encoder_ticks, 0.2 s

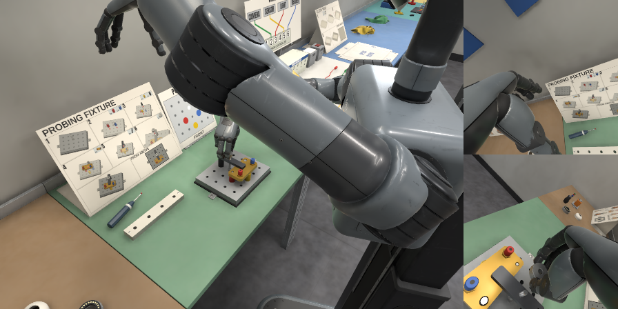R joints -7 60 -3 123 88 -74 -52, 418 -274 128, 1 0 -100, 20 98 1, 21, tips 16 28 123, 25 65 124, 6 65 124, -13 42 57. L joints 120 34 -80 62 -91 83 -126, 601 -83 533, 0 0 -100, -100 0 0, 96, tips 17 13 122, 29 -106 123, 6 -107 125, -18 -107 121. Torso joints 744. Base. Camera 253 535 783, 14 -77 -63, -97 -22 4
1969,2731,2010,3453,3052,1211,1451,21,16,28,123,25,65,124,6,65,124,-13,42,57,3411,2439,1138,2749,1017,2996,610,96,17,13,122,29,-106,123,6,-107,125,-18,-107,121,744,0,0,2048

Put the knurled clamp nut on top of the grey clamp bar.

1961,2737,2028,3421,3073,1200,1414,6,19,53,114,24,50,119,6,54,119,-13,41,58,3411,2439,1138,2749,1017,2996,610,96,17,13,122,29,-106,123,6,-107,125,-18,-107,121,744,0,0,2048
